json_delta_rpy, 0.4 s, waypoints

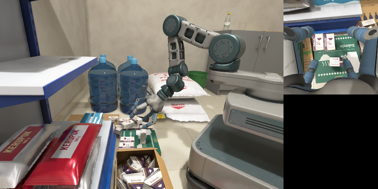R 549 173 256, 52 42 -74, 4 -88 -47, 103, tips 0 -61 157, 61 0 158, 0 61 158, -61 0 158. Camera 73 735 644, 60 -73 -33, -76 -65 4

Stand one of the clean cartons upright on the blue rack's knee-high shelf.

{"arm": {"position": {"x": 8.7, "y": -13.6, "z": -59.6}, "rotation": {"roll": 0.0, "pitch": 0.0, "yaw": -0.5}, "thumb": {"thumb_x": 0.0, "thumb_y": -0.2, "thumb_z": 0.0}, "index": {"index_x": 0.3, "index_y": 0.0, "index_z": 0.0}, "middle": {"middle_x": 0.0, "middle_y": 0.4, "middle_z": 0.0}, "ring": {"ring_x": -0.3, "ring_y": 0.0, "ring_z": 0.0}}}
